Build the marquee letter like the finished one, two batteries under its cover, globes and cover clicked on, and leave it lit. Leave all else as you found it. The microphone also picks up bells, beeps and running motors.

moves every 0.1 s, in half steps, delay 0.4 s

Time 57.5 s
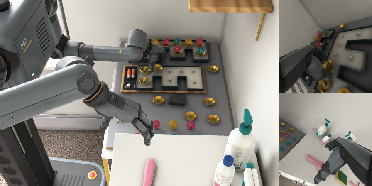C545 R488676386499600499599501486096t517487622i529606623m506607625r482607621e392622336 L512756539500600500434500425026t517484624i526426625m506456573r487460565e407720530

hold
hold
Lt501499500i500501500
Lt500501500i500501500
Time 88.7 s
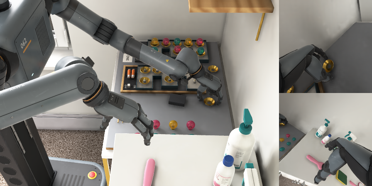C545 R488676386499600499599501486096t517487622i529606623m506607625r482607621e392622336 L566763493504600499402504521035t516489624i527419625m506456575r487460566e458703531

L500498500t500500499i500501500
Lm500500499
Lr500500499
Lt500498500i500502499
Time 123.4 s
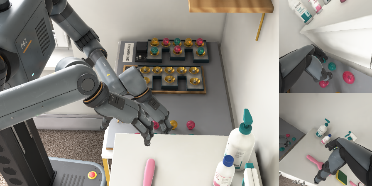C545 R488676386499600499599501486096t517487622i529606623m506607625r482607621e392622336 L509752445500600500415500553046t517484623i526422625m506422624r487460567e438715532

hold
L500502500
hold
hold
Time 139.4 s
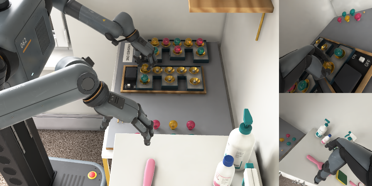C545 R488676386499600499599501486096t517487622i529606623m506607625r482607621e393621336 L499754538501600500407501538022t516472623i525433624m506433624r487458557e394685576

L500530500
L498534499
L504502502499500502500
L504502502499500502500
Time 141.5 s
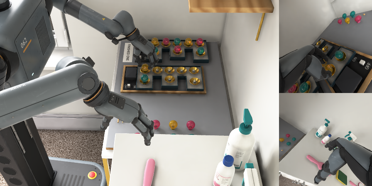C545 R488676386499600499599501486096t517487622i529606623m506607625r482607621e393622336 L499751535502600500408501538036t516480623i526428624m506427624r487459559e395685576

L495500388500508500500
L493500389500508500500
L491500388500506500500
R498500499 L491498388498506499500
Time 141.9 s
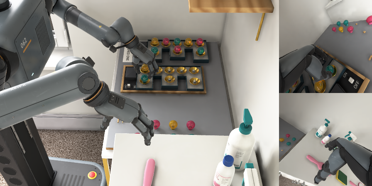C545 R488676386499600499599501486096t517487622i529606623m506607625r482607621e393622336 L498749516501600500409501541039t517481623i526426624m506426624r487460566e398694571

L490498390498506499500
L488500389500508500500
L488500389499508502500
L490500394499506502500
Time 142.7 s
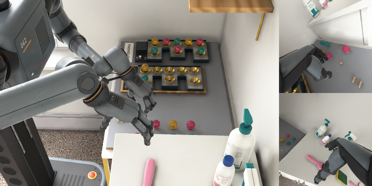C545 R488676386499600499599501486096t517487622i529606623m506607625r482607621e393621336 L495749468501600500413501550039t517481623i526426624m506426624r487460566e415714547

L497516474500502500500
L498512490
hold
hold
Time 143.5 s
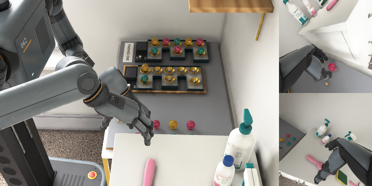C545 R488676386499600499599501486096t517487622i529606623m506607625r482607621e392621336 L492752446501600501415501553039t517481623i526426624m506426624r487460566e421719531

L495516493t500503500i500496500m500496500
L492530489499500502500
L493532492
L497526496
L500516500
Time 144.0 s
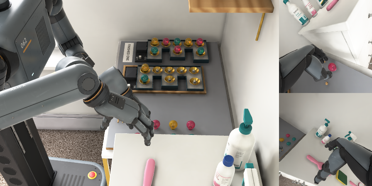C545 R488676386499600499599501486096t517487622i529606623m506607625r482607621e393622336 L492752445501600500415501553039t517481623i526425624m506425624r487460566e421719531

hold
hold
hold
Lt500494500i500505500m500505500
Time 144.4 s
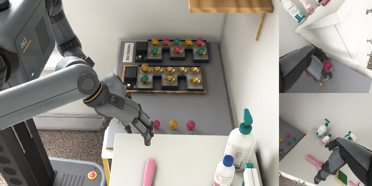C545 R488676386499600499599501486096t517487622i529606623m506607625r482607621e393622336 L491758444500600500415500553045t517484623i526422624m506422624r487460566e420720530

Lt500488500i499510500m500511500
L500500500t500488500i499511500m500511500
Lt500499500i500501500m500501500
Lt500495499i500501500m500501499r500500499
Lt501487497i500505499m500505498r500500497
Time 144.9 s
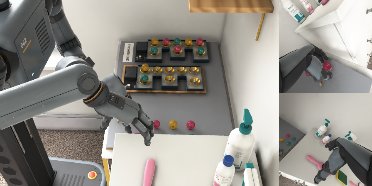C545 R488676386499600499599501486096t517487622i529606623m506607625r482607621e393622336 L491759444500600500415500553044t517483623i526423624m506422624r487460566e419720530

Lt502477493i499512497m500511496
Lm500511497r500500497
L500490500i499512497m500511496r500500497
L501472503t501487496i499508498m500508498
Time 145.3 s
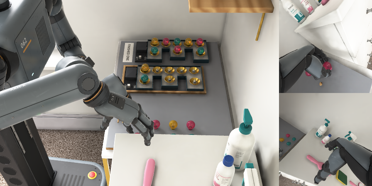C545 R488676386499600499599501486096t517487622i529606623m506607625r482607621e393622336 L491759444500600500415500553027t517474623i526430624m506430624r487460566e419720530

L504454513500496500500r500500497
L510442534500488500500r500500497e502496514
L514450561500478500500
L522470587500470500500t502485496r500499498
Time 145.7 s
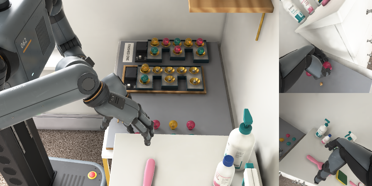C545 R488676386499600499599501486096t517487622i529606623m506607625r482607621e393622336 L491758444500600500415500553023t517471623i525431624m506431624r487460562e420720530

L527488603499466502500t502483495i499509498m500509497r500499498
L529496608500466500500t502481494i499510498m500510497
L527500607502466501500t502480494r500499499
L525502606502466501500t502479493i499511497m500511496
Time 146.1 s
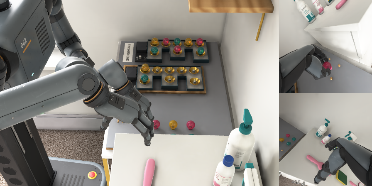C545 R488676386499600500599501486096t517487622i529606623m506607625r482607621e393621336 L494747454501600500410501543023t517472623i525432624m506431624r487459559e419719533

L523502606500468500500t502481495i499510498m500510497r500499499e472488529
L524502608500466500500t502479493i499511497m500511496e475488528
L524500608502466501500t502485496i499508498m500508497
L523500607502466501500m500509497
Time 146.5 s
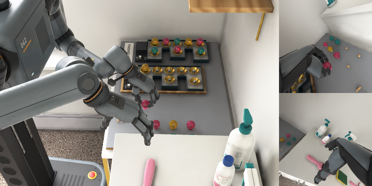C545 R488676386499600500599501486096t517487622i529606623m506607625r482607621e393621336 L499746477500600499402500518023t517471623i525432624m506432624r487458557e411717540

L523502607503466499500t502486496m500508497
L521502606503466499500t502484495
L521500606500468500500t502482495i499509498m500510497
L517500600500470500500t502479493i499510497m500511496
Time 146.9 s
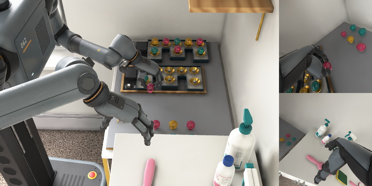C545 R488676386499600499599501486096t517487622i529606623m506607625r482607621e393622336 L505746500500600499400500493023t517472623i525432625m506432624r486457556e405715546

L517502591502472501500t501485496i499507498m500508497e502494510
L514504576502476501500t502483495i499509498m500509497e504496509
L511506559501482498500t502485496i499507498m500508497e504498506
L507510539501490498500
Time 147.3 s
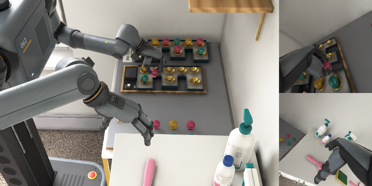C545 R488676386499600500599501486096t517487622i529606623m506607625r482607621e393621336 L509746523500600499405500469023t517472623i525432625m506432624r486457556e402714547

L504510524
L502504510502498501500
hold
hold
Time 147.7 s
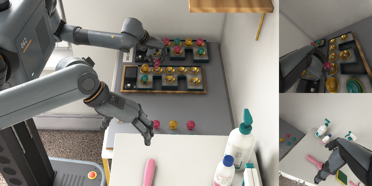C545 R488676386499600499599501486096t517487622i529606623m506607625r482607621e393622336 L512747538500600499411500454023t517472623i525432624m506432624r486457556e403713549

hold
hold
L499500497
L501502494
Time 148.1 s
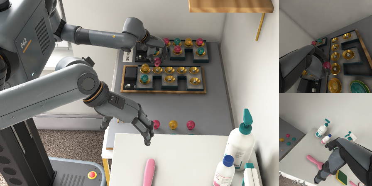C545 R488676386499600499599501486096t517487622i529606623m506607625r482607621e393622336 L512748541500600500412500453023t517472623i525432624m506432624r486457556e403713549

L501502489
L501504489
L501504489
L502506492
L501508494
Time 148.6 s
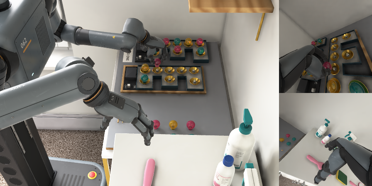C545 R488676386499600499599501486096t517487622i529606623m506607625r482607621e393622336 L512749540500600500412500453023t517472623i525432624m506432624r486457556e403713549

L500510496
L499510497
L500512500
L500512500
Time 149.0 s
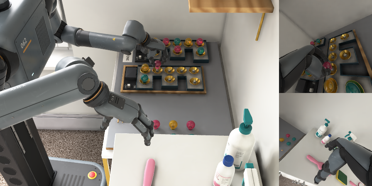C545 R488676386499600499599501486096t517487622i529606623m506607625r482607621e393622336 L513749538500600500412500453023t517472623i525432624m506432624r486457556e404714548

L500510500
L500510500
L500512500
L500512500
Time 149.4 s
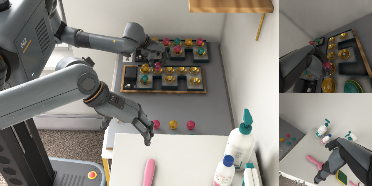C545 R488676386499600499599501486096t517487622i529606623m506607625r482607621e393622336 L513752537500600500412500453023t517472623i525432624m506432624r486457556e404714547

L500512500
L500516500t501482495i500508498m500508497
L500520500t502480494i499509498m500509497
L500524500t502478493i499510498m500510497
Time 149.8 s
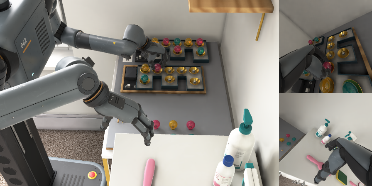C545 R488676386499600499599501486096t517487622i529606623m506607625r482607621e393622336 L513754537500600500412500453023t517472623i525432624m506432624r486457556e403714547

L500528500
L499532502499500502500
L499536502i499510497
L505504503500500500500
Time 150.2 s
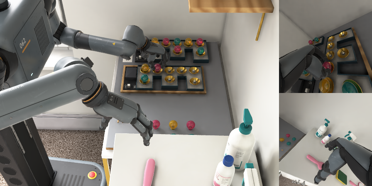C545 R487676386499600500599501486096t517487622i529606623m506607625r482607621e393622336 L513755537501600500412501453023t517472623i525433624m506432624r486457556e403714547

L505504503499500502500
hold
hold
hold
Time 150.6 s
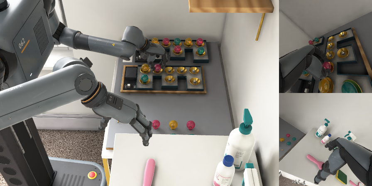C545 R487676386499600500599500486096t517487622i529606623m506607625r482607621e393622336 L513755537502600501412502453023t516472623i525433624m506432623r486457556e403714546

hold
Lt503480494i499507498m500508497
L503504499t501491498i500503499m500503499
L503502499t500501500i500499500m500499500
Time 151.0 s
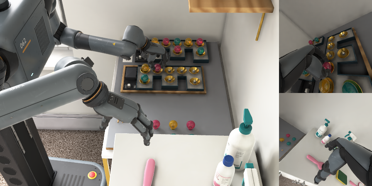C545 R488676386499600499599501486096t517487622i529606623m506607625r482607621e393622336 L513755537501600500412501453023t516473623i525434624m506433624r486457556e403714546

L504500500i500499500m500499500
L502496501t500502500i500498500m500498500
L500492500t500501500i500498500m500498500
L500478496t500504500i500495500m500495500r500500501
L500468487500504500500t501505500i500495500r500501505
L499466462500516500500m500496500r500503506
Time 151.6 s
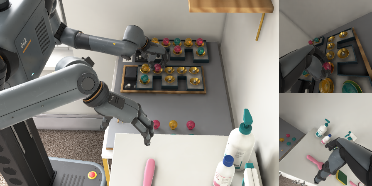C545 R488676386499600499599501486096t517487622i529606623m506607625r482607621e393622336 L513755537501600500412501453026t516476623i525433624m506432624r486457556e403714546

L496474436502526501500i500497501m500498501r500502507
L496484418500532500500r500501505
L495494411500536500500r500500504e512498504
L496498409500536500500e515498505
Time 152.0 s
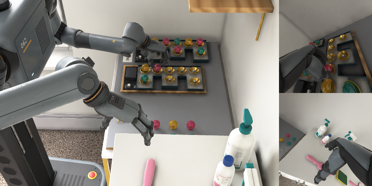C545 R488676386499600499599501486096t517487622i529606623m506607625r482607621e392622336 L513750535501600500410501456035t516480623i526428624m506427624r487458559e404714547

L495500411500536500500r500500502
L496502409500536500500
L496500409500536500500
L496500409497536501500
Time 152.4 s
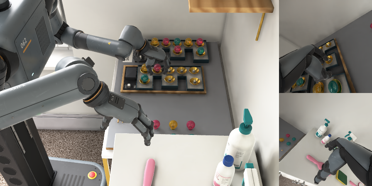C545 R488676386499600499599501486096t517487622i529606623m506607625r482607621e393622336 L512747517501600501402501479039t517481623i526426625m506426625r487460565e406714547

L494500408497536501500
L494500410500536500500
L495500411500536500500
L495500411500536500500
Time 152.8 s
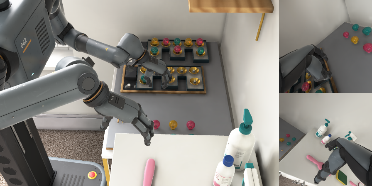C545 R488676386499600499599501486096t517487622i529606623m506607625r482607621e393621336 L511747497501600501400501506039t517481623i526426625m506426625r487460567e411715546

L496502413500534500500
L497508425498530499500
L497516443497524501500
L498522463499516502500
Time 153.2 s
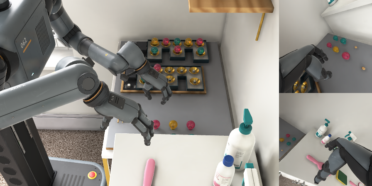C545 R488676386499600499599501486096t517487622i529606623m506607625r482607621e393621336 L510747477501600501405501532039t517481623i526426625m506426625r487460567e419715543

L498524481500508500500
L498516495
L500506500
hold
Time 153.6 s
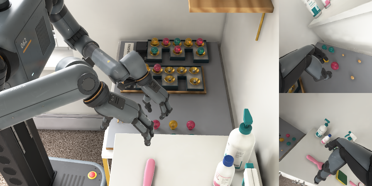C545 R488676386499600499599501486096t517487622i529606623m506607625r482607621e393621336 L510749463501600501414501551039t517481623i526426625m506426625r487460567e427716539

hold
hold
L496514494t500503500i500496500m500496500
L492528489
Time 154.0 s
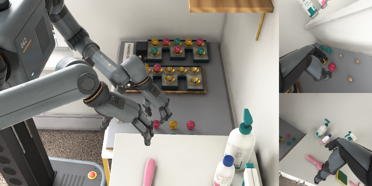C545 R488676386499600499599501486096t517487622i529606623m506607625r482607621e393621336 L510752461501600501415501553039t517481623i526426625m506426625r487460567e427716538

L493530492497500501500
L497526496
L500514500500500500500
L500506500
hold
